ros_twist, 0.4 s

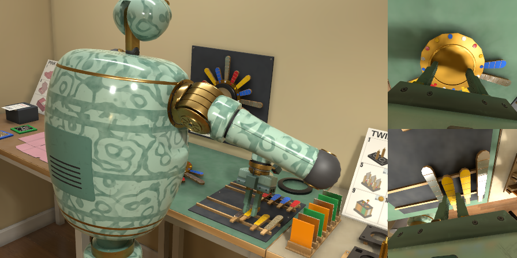R 295 -285 39, -25 0 -97, 0 -100 0, 17. L 442 142 31, 0 1 -100, -8 -100 -1, 68. Base. Camera -727 -812 667, 76 56 -31, 60 -80 5

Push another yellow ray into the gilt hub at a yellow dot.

right_twist: {linear: {x: 0.098, y: 0.142, z: 0.026}, angular: {x: 0.00, y: 0.00, z: -0.47}}
right_gripper: {position: 0.000}
left_twist: {linear: {x: 0.000, y: 0.000, z: -0.001}, angular: {x: 0.00, y: -0.01, z: 1.10}}
left_gripper: {position: 0.076}
cmd_vel: {linear: {x: 0.000, y: 0.000}, angular: {z: 0.000}}
